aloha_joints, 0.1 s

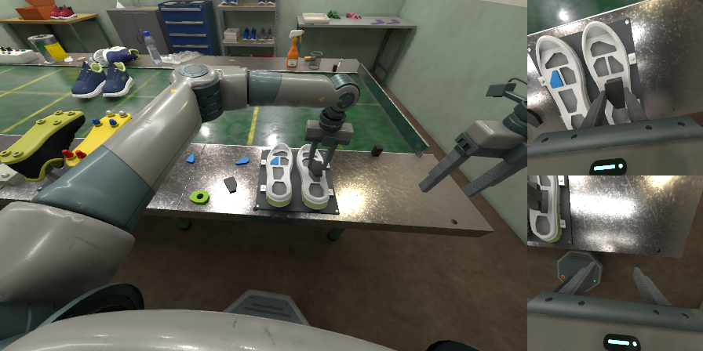R joints -44 110 58 126 -72 91 -129, 441 -393 207, 0 0 -100, 0 -100 0, 88. L joints 94 0 -94 80 -86 86 -101, 593 -120 89, 0 0 -100, -3 -100 0, 41. Torso joints 712. Base. Head 8 49. Camera 132 8 547, 64 9 -76, 14 -99 0
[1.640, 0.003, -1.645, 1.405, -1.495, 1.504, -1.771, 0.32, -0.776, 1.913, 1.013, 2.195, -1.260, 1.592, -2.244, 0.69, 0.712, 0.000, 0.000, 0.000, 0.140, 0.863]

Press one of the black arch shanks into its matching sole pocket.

[1.631, 0.003, -1.651, 1.408, -1.502, 1.497, -1.767, 0.23, -0.776, 1.913, 1.013, 2.195, -1.259, 1.592, -2.244, 0.69, 0.712, 0.000, 0.000, 0.000, 0.138, 0.862]
